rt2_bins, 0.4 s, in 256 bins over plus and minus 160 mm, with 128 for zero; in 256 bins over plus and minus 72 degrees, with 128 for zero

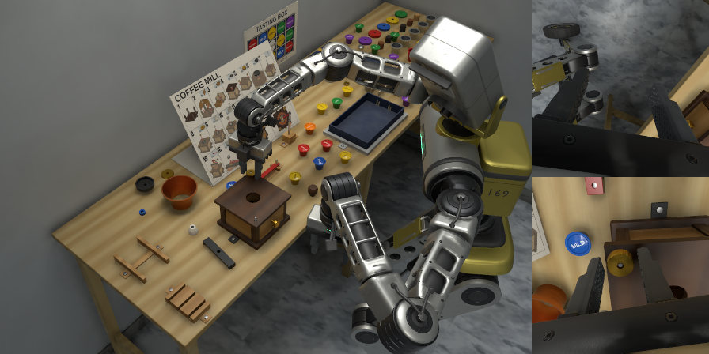R 542 -40 118, 0 0 -100, -94 35 0, 36. L 301 260 183, 0 0 -100, 97 -26 0, 63. Base. Camera 325 1004 1140, 12 -70 -70, -99 -16 0

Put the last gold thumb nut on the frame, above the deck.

0 127 127 136 128 128 128 172 128 128 128 128 128 128 108 128 128 128
